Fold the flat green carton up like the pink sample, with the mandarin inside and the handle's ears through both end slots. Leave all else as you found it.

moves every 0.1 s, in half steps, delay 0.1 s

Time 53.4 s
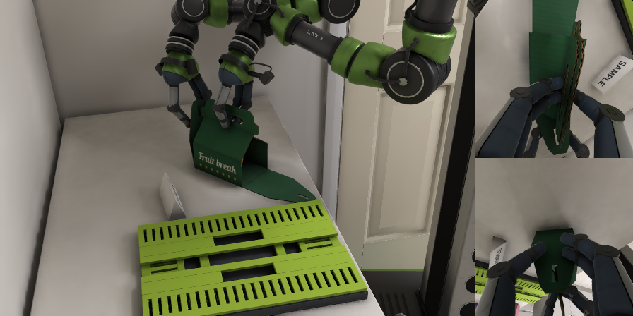C531 R469645538519597483564501577021t500480645i512518647m488518647e552594586 L491641524487598486439481423000t500521644i512506644m488506644e577603495

hold
Rm500499500 Lt500480492i500513492m500512493
R502498498500498500500 L502508498505500495500
R505498495500496500500 L502508498507500493500t500479491i500514491m500513492
R507496493
R512496490 L502508498505500495500
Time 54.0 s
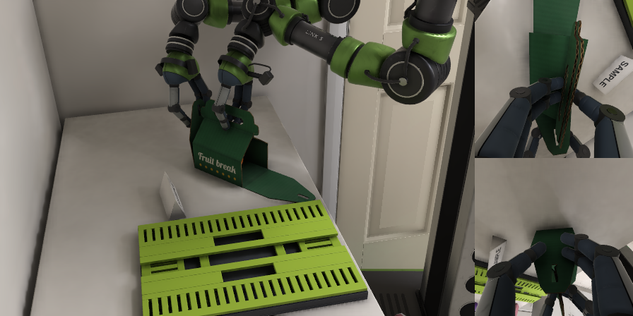C531 R469645538520597483563501578021t500480645i512518647m488518647e552594586 L491641524489599488439483423000t500521644i512506643m488506644e577603494

R512496490
R514496490
R514496490
R502500500 L502498500500500500500
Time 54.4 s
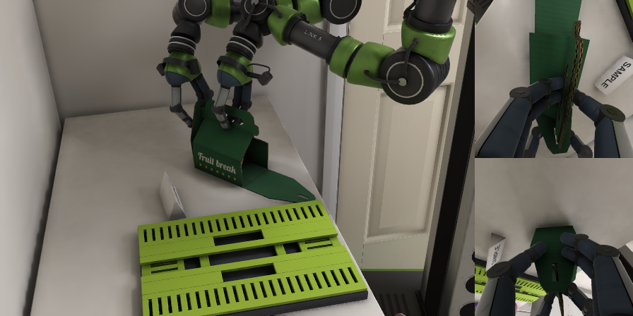C531 R470644537519597484562501578021t500480645i512518647m488518647e553594586 L491641524490599489439485422000t500521643i512506643m488505644e577603494

hold
R498500502
hold
hold
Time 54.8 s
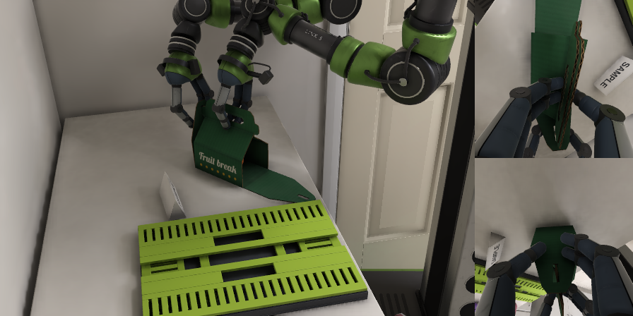C531 R470644537520597483562501578021t500480645i512518647m488518647e553594586 L491641524490599489439485422000t500521643i512506643m488505644e577603494

hold
hold
L500502500507500493500
L498502500514500489500
L498502500514500489500
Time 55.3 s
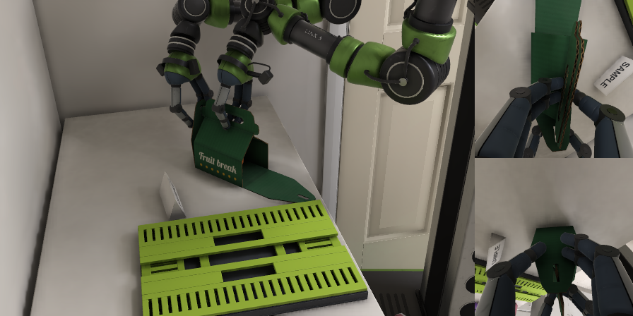C531 R470644537520597483562501578021t500480645i512518647m488518647e552594586 L491641524490599489439486422000t500521643i512506643m488505644e577603494

hold
hold
hold
hold
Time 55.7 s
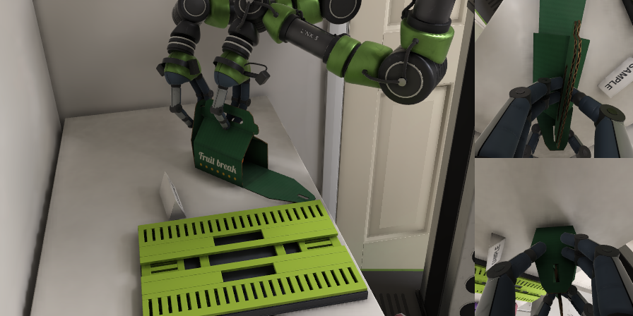C531 R470644537520597483562501578021t500480645i512518647m488518647e552594586 L491640524495600495438493422000t500520643i512505644m488505644e576603494

L502506500t500481493i500515490m500515491
R499502504500500498500 L502508500
R502502502 L502510500
R504502501502502498500
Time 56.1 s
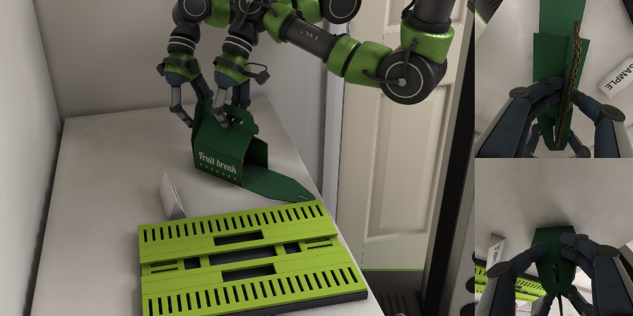C531 R470644537520597483562501578021t500480645i512518647m488518647e552594586 L491640524495600495438493422000t500520643i512505644m488505644e576603494

R509500496
R512498492m500501500
R512496492500500500500
R512496490
